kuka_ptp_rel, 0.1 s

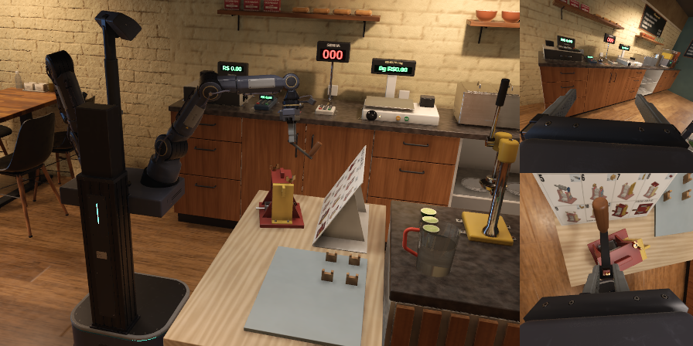R joints 114 16 49 56 145 -90 18, 59 -720 296, -24 -13 -96, -97 5 24, 23. L joints 47 -17 -2 150 84 73 39, 326 203 267, 82 -57 -7, -56 -82 11, 110. Torso joints 481. Base. Camera -1825 -1024 886, 91 21 -36, 23 -97 3

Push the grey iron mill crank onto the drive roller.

R: PTP_REL {A1 0.11, A2 -0.11, A3 0.62, A4 0.97, A5 0.34, A6 -0.15, A7 -3.37}
R: GRIP(0.0)
